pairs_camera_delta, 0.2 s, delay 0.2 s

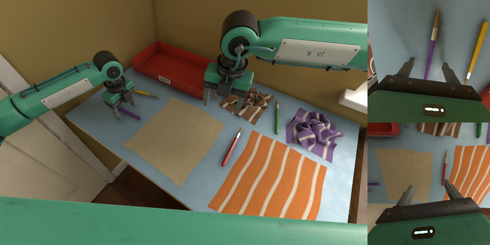R 110 -52 522, 0 58 82, 93 29 -21, 80. L -232 -51 714, 0 59 81, 52 -69 51, 75. Base. Head 4 54. Camera 572, 0 -58 -81

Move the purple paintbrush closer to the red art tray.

R: position x=+40 y=+66 z=+23 rotation rx=-0.1 ry=+3.6 rz=+5.0 grip=-7 | L: position x=+1 y=+4 z=+6 grip=-8 | base forward=+0 left=+0 turn_left=+0.0
